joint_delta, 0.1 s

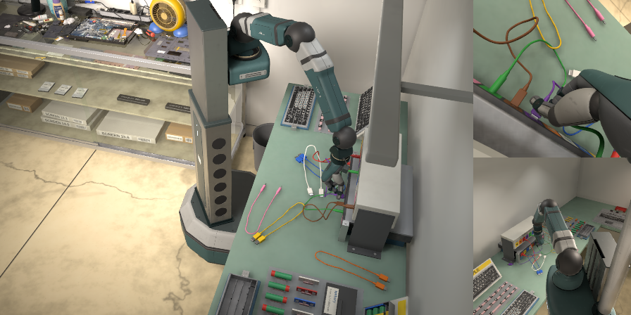R joints 77 65 71 44 144, 211 -609 66, 46 -39 -80, -60 53 -60, 0, tips 46 51 116, 20 49 121, 5 40 64. Torso joints 759. Base. Camera -494 -1497 1255, 24 68 -69, 95 -32 0

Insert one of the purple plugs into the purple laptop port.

R493516468512501500t487497504i500495498m500500500 B500500500
